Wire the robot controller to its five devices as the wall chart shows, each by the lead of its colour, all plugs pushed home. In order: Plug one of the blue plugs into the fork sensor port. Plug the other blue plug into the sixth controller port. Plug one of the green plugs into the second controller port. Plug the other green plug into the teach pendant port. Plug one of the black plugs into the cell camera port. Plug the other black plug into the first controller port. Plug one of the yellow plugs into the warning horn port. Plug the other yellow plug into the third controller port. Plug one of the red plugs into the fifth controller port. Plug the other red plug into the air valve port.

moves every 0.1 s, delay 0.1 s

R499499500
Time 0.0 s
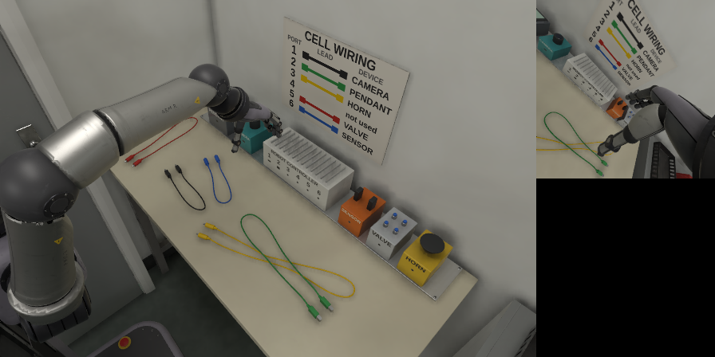C546 R491628400500600500578500562080t513490603i518589604m503590605r489590602e429582325

Rm500499500
Ri498500500m500484499r500491501
Ri496500500m500463488r500464495
R499500501i496500500m501453468r502446473
Ri497500500m502464463r502457456
Rm501484473r502480461
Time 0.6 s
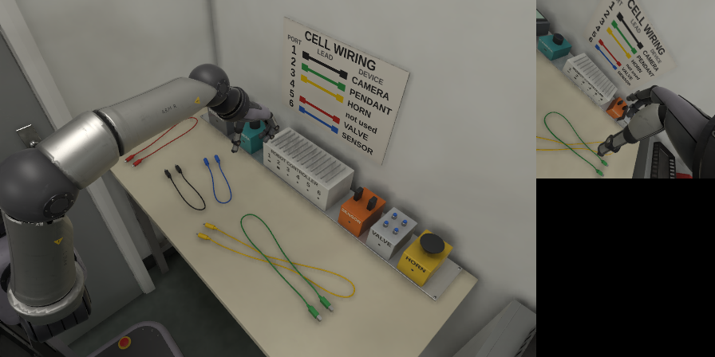C546 R491628400500600500578500562061t513490603i513589604m505538572r491534569e429582325

Rm501496488r501497479
Rm500499495
Rt500501500m500500496r500500497
Rt500509501i500492501m500500497
R499501500t500513501i500489501
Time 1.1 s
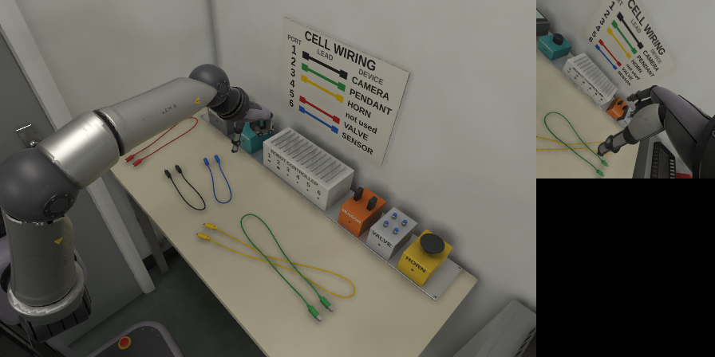C546 R491628400500600500578500562057t513492604i513587605m505537563r492534556e429582325

R499502500t500515501i500487501
Rt500513500i500487500
Rt500512500i500487500
Rt500513500i500488500
Rt500511500i500488500
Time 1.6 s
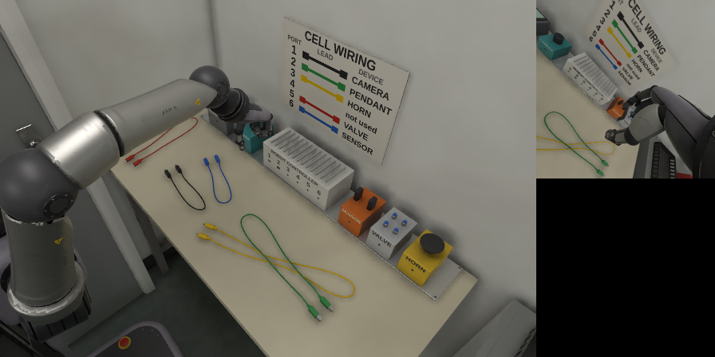C546 R491629400500600500578500562026t513513605i513566605m505537562r491533556e429582325

Rt500509500i500495500
Rt500502500i500495500
Rt500503500
R498499501t500504499i500493499
Rt501517495i502482495m500500498r500500498
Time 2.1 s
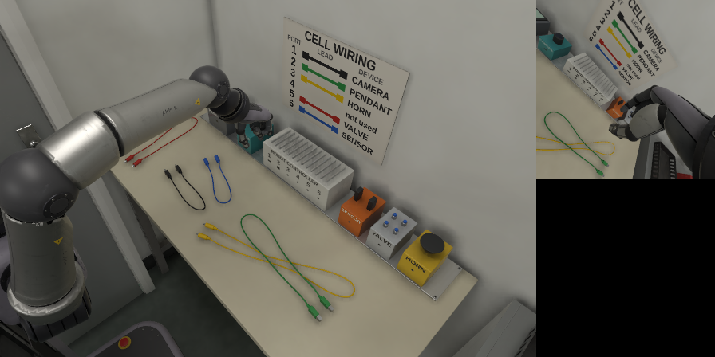C546 R491629400500600500578500562013t513521605i513557605m505536562r491533556e429582325

Rt500506499i500494499m500500499r500500499
Rt500497501i499505501m500500501r500500501
R499499501m500500501r500500501
hold
hold
